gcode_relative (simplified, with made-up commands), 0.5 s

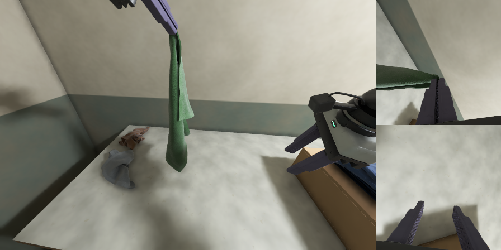R 444 -264 1087, 34 8 -94, 91 -28 31, 57. L 571 94 1408, 76 -33 -56, 50 -26 83, 2. Base. Head 6 31. Camera 159 9 1358, 85 9 -52, 10 -99 0

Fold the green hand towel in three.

T1 G91 G1 X10.1 Y20.6 Z10.3 A6.6 B-6.2 C-9.1 S52.7
T2 G91 G1 X16.9 Y-10.0 Z1.4 A-2.0 B0.2 C3.4 S1.6
